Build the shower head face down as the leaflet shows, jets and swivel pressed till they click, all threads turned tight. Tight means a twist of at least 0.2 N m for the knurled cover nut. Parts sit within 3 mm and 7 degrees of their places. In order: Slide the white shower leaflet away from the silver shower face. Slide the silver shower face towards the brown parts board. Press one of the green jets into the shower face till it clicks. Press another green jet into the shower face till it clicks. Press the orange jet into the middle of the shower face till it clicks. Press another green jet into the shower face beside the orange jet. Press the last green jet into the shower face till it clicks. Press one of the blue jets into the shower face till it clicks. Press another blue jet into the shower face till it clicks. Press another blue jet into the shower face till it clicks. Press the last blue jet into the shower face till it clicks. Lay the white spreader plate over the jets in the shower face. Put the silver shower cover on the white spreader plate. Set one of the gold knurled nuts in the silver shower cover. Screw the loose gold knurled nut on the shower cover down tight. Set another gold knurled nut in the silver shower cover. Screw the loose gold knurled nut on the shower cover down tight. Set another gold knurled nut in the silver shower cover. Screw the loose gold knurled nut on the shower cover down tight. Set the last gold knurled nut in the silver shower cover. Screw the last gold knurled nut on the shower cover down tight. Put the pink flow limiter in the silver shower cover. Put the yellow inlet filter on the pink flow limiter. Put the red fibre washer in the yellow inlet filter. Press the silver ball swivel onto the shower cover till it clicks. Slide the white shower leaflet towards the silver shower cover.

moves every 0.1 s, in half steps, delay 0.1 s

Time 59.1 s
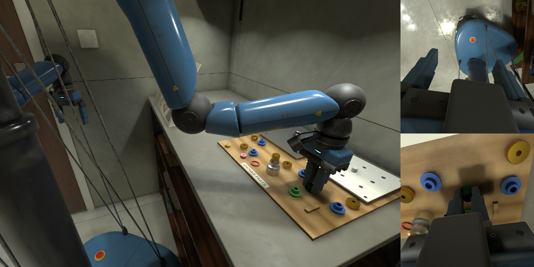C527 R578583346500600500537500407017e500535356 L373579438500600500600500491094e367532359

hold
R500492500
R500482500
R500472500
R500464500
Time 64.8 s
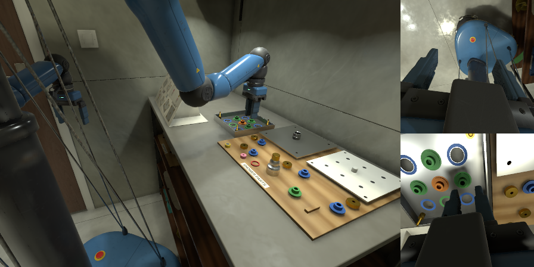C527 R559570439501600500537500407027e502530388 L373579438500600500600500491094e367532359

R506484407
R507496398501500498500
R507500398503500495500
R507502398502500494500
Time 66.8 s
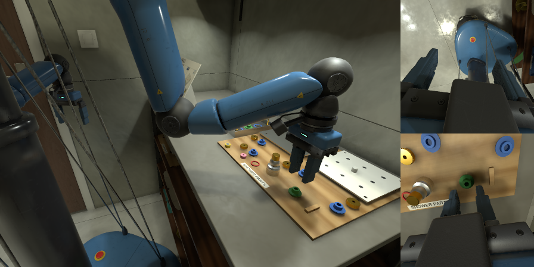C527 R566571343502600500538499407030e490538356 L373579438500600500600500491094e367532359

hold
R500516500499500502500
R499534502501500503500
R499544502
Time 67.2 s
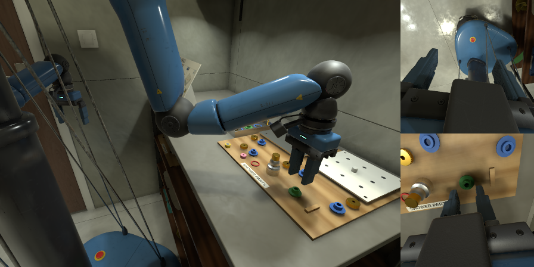C527 R566574343501600500538499407030e490538356 L373579438500600500600500491094e367532359

R500546500501502503500
R498538499
R499524502500500500500
R499512502
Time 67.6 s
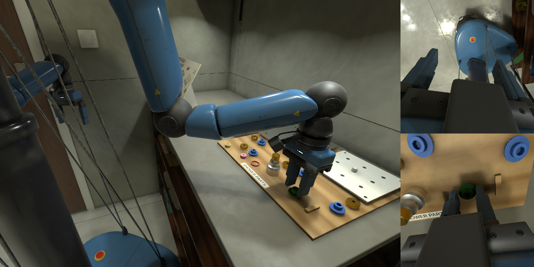C527 R566582343500600500537500407030e489538356 L373579438500600500600500491094e367532359

hold
hold
hold
R500498500500500500470
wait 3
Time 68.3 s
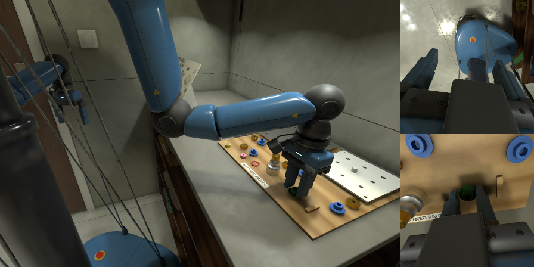C527 R566583343500600500537500407030e488538357 L373579438500600500600500491094e367532359

hold
hold
R500494500
R500482500
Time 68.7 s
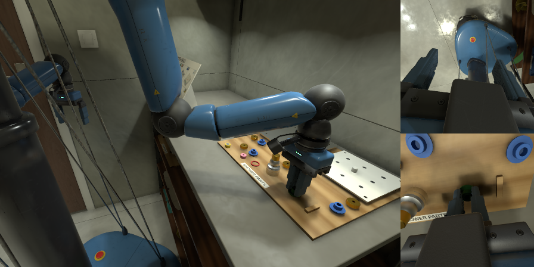C527 R566583343500600500537500407017e488538357 L373579438500600500600500491094e367532359

R500472500
R500464500
R499452509499500494500
R497438527499500487500
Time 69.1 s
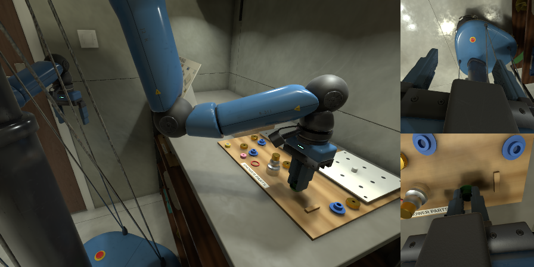C527 R566577343500600500537500407017e489538356 L373579438500600500600500491094e367532359

R492440554498500485500
R486456579500500486500
R484476594504500490500
R480492599505500496500
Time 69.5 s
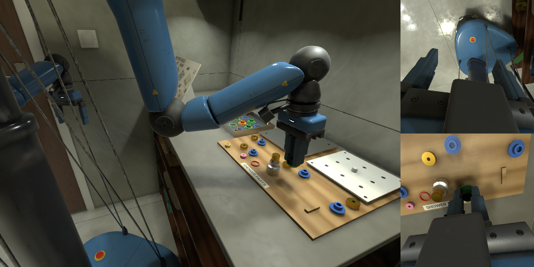C527 R564565354511599499537495407017e485539359 L373579438500600500600500491094e367532359

R479500600506498499500
R479502600506498502500
R478500602506500502500
R480500603506500502500
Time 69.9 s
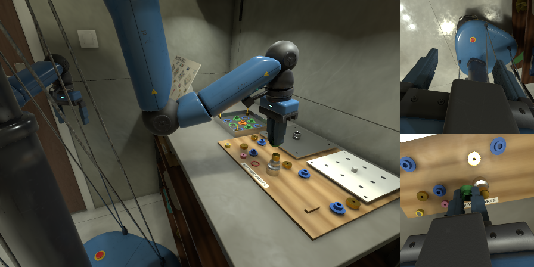C527 R559564379513599502537497407017e481539362 L373579438500600500600500491094e367532359

R478500602
R478500602505500503500
R478502602504500505500
R478502602504500505500
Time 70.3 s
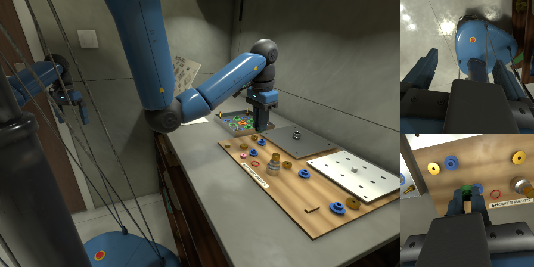C527 R554564402511599505537500407017e484539366 L373579438500600500600500491094e367532359

R478500602502500504500
R478500602501500506500
R478500602501500506500
R478500602500500507500
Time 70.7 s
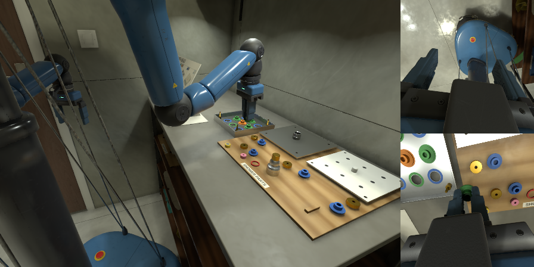C527 R549564424508600506537502407017e489537375 L373579438500600500600500491094e367532359

R477506597495500508500
R477514592491498511500
R481520575492500509500
R488526549
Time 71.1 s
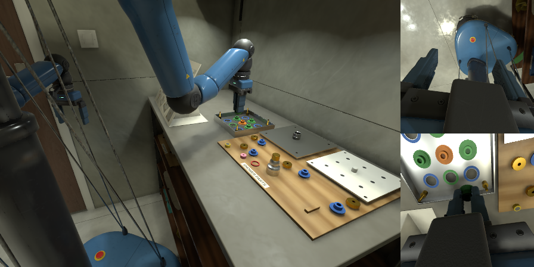C527 R545566443502600501537500407017e494533386 L373579438500600500600500491094e367532359

R494524525
hold
R500500500
hold
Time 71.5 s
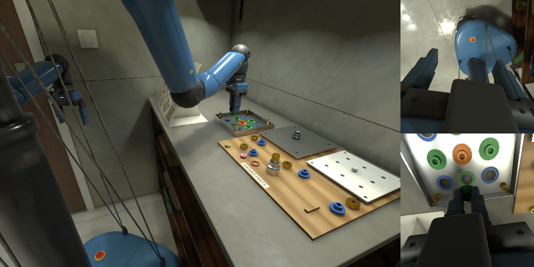C527 R543570450500600500537500407017e495531390 L373579438500600500600500491094e367532359

hold
R502514501
R502530501
R500544500
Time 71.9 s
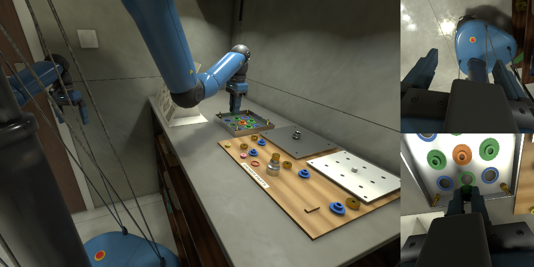C527 R543572450500600500537500407017e495532389 L373579438500600500600500491094e367532359

R500548500
R500540500
R498528499
R498520499
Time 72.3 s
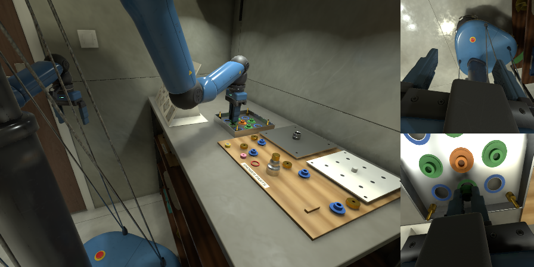C527 R543582451500600500537500407017e494532388 L373579438500600500600500491094e367532359

R500518500
R500528500
R500542500
R501544498
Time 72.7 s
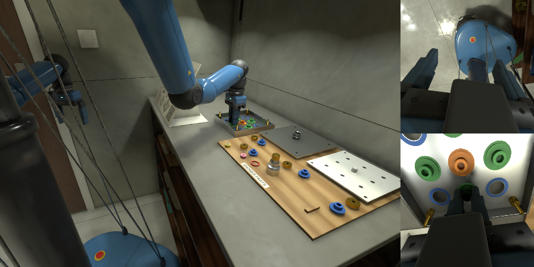C527 R543584451501600500537500407017e494532388 L372579438500600500600500491094e367532359

R501540498
hold
hold
hold
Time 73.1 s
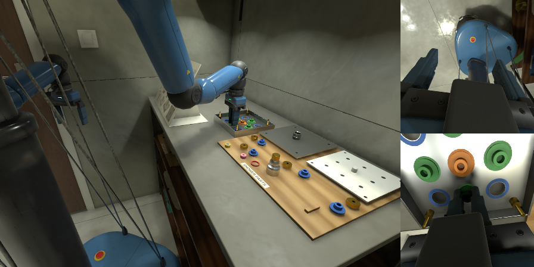C527 R543585450501600500537500407017e494532388 L372580437500600500600500491094e367532359

R500520500
R500504500499500502511
R500500500
hold
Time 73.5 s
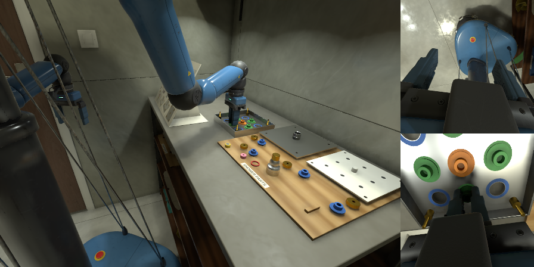C527 R543585451500600500537500407025e493533388 L373579438500600500600500491094e367532359

hold
R498498499
R500484500
R502468501
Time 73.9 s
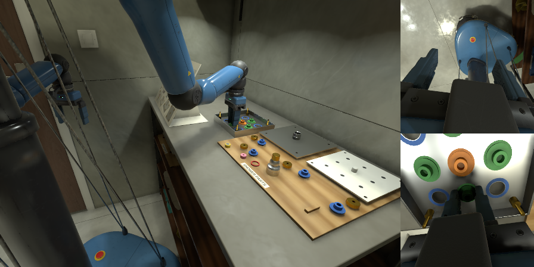C527 R543583450500600500537500407028e494532388 L373579438500600500600500491094e367532359

R502456501
R503452495499502502503
R511454471499514502500
R521462447500530500500
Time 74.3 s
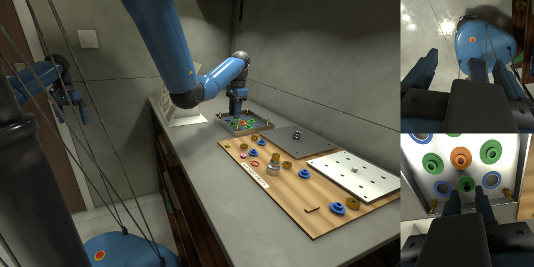C527 R544575449500600500535500406028e494532389 L373579438500600500600500491094e367532359

R534480424500542500500
R543494409500552500500
R545500403500556500500
R545502403500556500500
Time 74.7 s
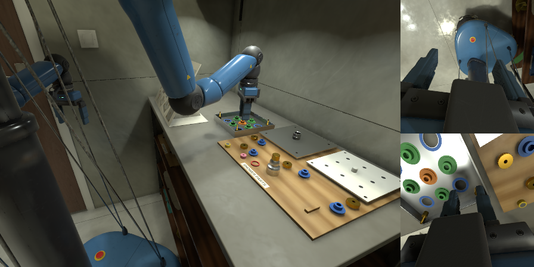C527 R552571432500600501501501400031e495534382 L373579438500600500600500491094e367532359

R544502405498554499500
R540500410498552499500
R530500429498542499500
R523500453499528502500
